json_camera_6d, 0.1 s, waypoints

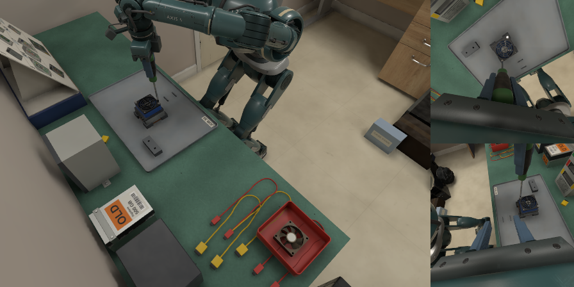R -238 -373 937, 46 85 26, -76 53 -37, 48. L -202 -232 841, 0 57 82, 10 -82 57, 29. Base. Camera 778, -1 -58 -82
{"right": {"position": [-0.238, -0.373, 0.937], "rotation": [0.454, 0.027, -0.890, -0.761, 0.531, -0.372], "gripper": 0.048}, "left": {"position": [-0.202, -0.232, 0.841], "rotation": [-0.995, -0.084, 0.054, 0.099, -0.815, 0.571], "gripper": 0.029}, "base": [0.000, 0.000, 0.000]}

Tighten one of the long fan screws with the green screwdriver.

{"right": {"position": [-0.238, -0.374, 0.936], "rotation": [0.455, 0.026, -0.890, -0.761, 0.530, -0.373], "gripper": 0.048}, "left": {"position": [-0.203, -0.233, 0.842], "rotation": [-0.914, 0.330, -0.236, -0.406, -0.748, 0.525], "gripper": 0.000}, "base": [0.000, 0.001, 0.000]}
